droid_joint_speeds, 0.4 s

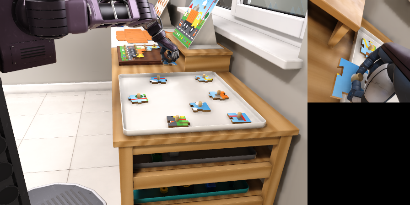R joints 89 -2 -114 45 70 -80 104, 645 -37 805, -1 1 -100, 63 -78 -1, 2, tips 15 27 90, 15 48 92, 6 37 54, -8 35 48, -18 35 43. Torso joints 556. Base. Camera -212 -829 1161, 63 65 -43, 73 -69 2

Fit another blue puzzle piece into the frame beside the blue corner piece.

[0.00, 0.00, 0.00, 0.00, 0.00, 0.00, 0.00, 1.00, 0.000, 0.000, 0.000, 0.000, 0.000, 0.000, 0.000, 0.000, 0.000, 0.000, 0.000, 0.000, 0.000, 0.000, 0.000, 0.000, 0.087, 0.129, 0.000]
